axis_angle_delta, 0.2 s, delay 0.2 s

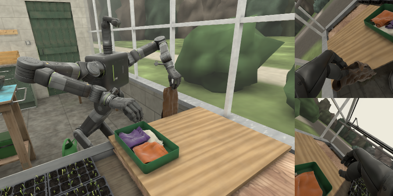R 427 -396 1011, 57 0 -82, 82 0 57, 20, tips 15 30 124, 21 64 125, 4 65 125, -12 65 122, -27 67 109. L 427 142 993, -5 3 -100, -85 52 5, 0, tips 15 -35 125, 22 -50 126, 4 -50 126, -12 -47 122, -28 -50 109. Base. Camera 772 -1008 1379, -40 84 -36, 91 42 -4

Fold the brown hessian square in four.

right position: 0.0 0.0 0.0; rotation: -0.39 -0.86 0.32 0.1; gripper: 2.0; thumb: 0.0 0.0 0.0; index: 0.0 0.1 0.0; middle: 0.0 0.1 0.0; ring: 0.0 0.0 0.0; little: 0.0 -0.1 -0.1
left position: 3.3 -2.2 -1.0; rotation: -0.46 -0.88 0.13 0.2; thumb: 0.1 -2.0 -0.7; index: -0.2 1.1 -0.5; middle: 0.0 0.5 -0.3; ring: 0.0 0.0 0.0; little: 0.0 0.0 0.0
base: 0.0 0.0 0.0
